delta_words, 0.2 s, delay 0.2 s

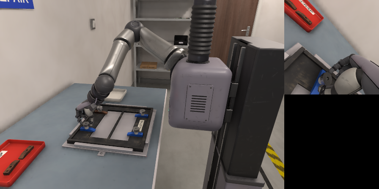R -228 416 669, 1 100 0, -94 1 35, 20, tips 12 17 104, 12 62 105, 5 37 62, -9 34 55. Base. Camera 458, 0 40 92, 100 0 0

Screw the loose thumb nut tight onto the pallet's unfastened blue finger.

R right 1 up 1 ccw 43 open 1t500501500i500500500m500500500r500500500
